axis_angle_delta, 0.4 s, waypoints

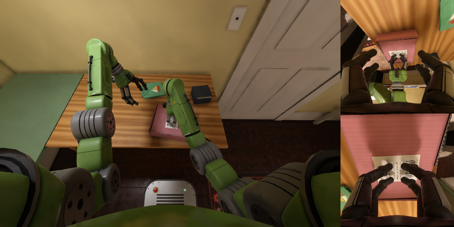R 492 -14 89, 0 0 -100, -99 16 0, 17, tips 18 -17 147, 18 16 146, -18 16 147, -18 -17 147. L 546 168 228, -16 -44 -88, 94 -33 0, 90, tips 18 53 147, 18 -53 147, -18 -53 146, -18 53 147. Base. Head 0 57. Camera 103 1 745, 54 0 -84, 0 -100 0

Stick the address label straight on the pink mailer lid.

right position: 1.6 -0.2 -0.6; rotation: 0.28 -0.96 0.03 0.4; gripper: 1.7; thumb: 0.0 -0.1 0.0; index: 0.0 0.0 0.0; middle: 0.0 0.0 0.0; ring: 0.0 -0.1 0.0
left position: 0.1 0.0 -0.1; rotation: -0.52 -0.36 -0.78 0.3; gripper: 9.0; thumb: 0.0 0.0 0.0; index: 0.0 -0.1 0.0; middle: 0.0 0.0 0.0; ring: 0.0 0.1 0.0
base: 0.0 0.0 0.0
head: 0.1 0.0
